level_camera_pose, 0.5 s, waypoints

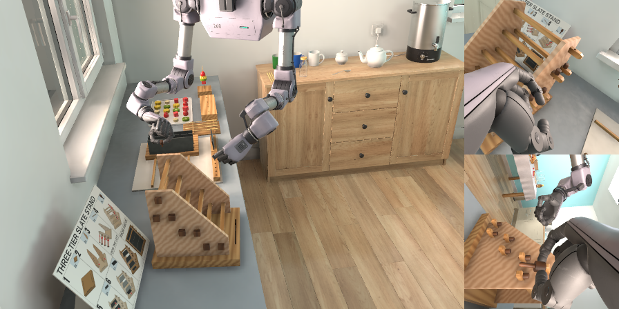R -324 811 1518, 1 63 -78, 95 -25 -19, 3, tips 15 34 108, 22 58 109, 5 45 63, -12 42 56, -28 39 51. L -99 835 1454, -59 62 52, 55 -17 82, 11, tips 15 -28 108, 22 -65 109, 5 -44 74, -11 -40 66, -27 -38 59. Base. Camera 1083, -3 50 87, 100 6 0
R419703630501563422595475481003t500500500i500500500m500500500r500500500l500500500 L475709613441562552555483582011t500500500i500500500m500500500r500500500l500500500 B500500500

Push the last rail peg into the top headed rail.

R427688606502531405595471492000t501504498i500495498r500499500 L475709614441562552555483582010i499501500r500500499l500500499
